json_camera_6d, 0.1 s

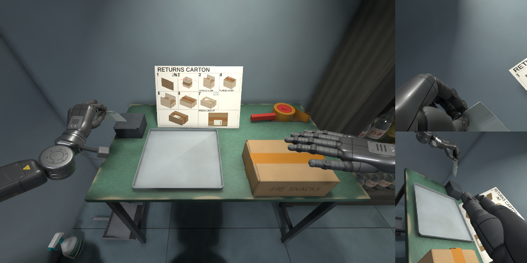R 291 98 405, -29 55 78, -80 -58 11, 29, tips 55 104 75, 27 143 97, 4 154 102, -18 145 98, -40 123 85. L -332 -63 600, 1 -20 98, 0 98 20, 0, tips 16 -48 121, 22 -56 125, 4 -58 124, -12 -53 120, -27 -56 109. Base. Head 3 41. Camera 1364, 0 -72 -69
{"right": {"position": [0.291, 0.098, 0.405], "rotation": [-0.520, 0.597, -0.611, -0.804, -0.584, 0.114], "gripper": 0.029, "thumb": [0.055, 0.104, 0.075], "index": [0.027, 0.143, 0.097], "middle": [0.004, 0.154, 0.102], "ring": [-0.018, 0.145, 0.098], "little": [-0.040, 0.123, 0.085]}, "left": {"position": [-0.332, -0.063, 0.600], "rotation": [1.000, 0.002, -0.014, 0.001, 0.979, 0.204], "gripper": 0.000, "thumb": [0.016, -0.048, 0.121], "index": [0.022, -0.056, 0.125], "middle": [0.004, -0.058, 0.124], "ring": [-0.012, -0.053, 0.120], "little": [-0.027, -0.056, 0.109]}, "base": [0.000, 0.000, 0.000], "head": [0.059, 0.709]}

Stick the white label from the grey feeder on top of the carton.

{"right": {"position": [0.291, 0.098, 0.405], "rotation": [-0.520, 0.596, -0.612, -0.804, -0.584, 0.114], "gripper": 0.029, "thumb": [0.055, 0.104, 0.074], "index": [0.027, 0.142, 0.098], "middle": [0.004, 0.153, 0.103], "ring": [-0.018, 0.144, 0.098], "little": [-0.040, 0.123, 0.085]}, "left": {"position": [-0.332, -0.063, 0.600], "rotation": [1.000, 0.002, -0.013, 0.001, 0.979, 0.204], "gripper": 0.000, "thumb": [0.018, -0.067, 0.111], "index": [0.020, -0.041, 0.118], "middle": [0.004, -0.051, 0.121], "ring": [-0.012, -0.053, 0.120], "little": [-0.027, -0.056, 0.109]}, "base": [0.000, 0.000, 0.001], "head": [0.059, 0.709]}
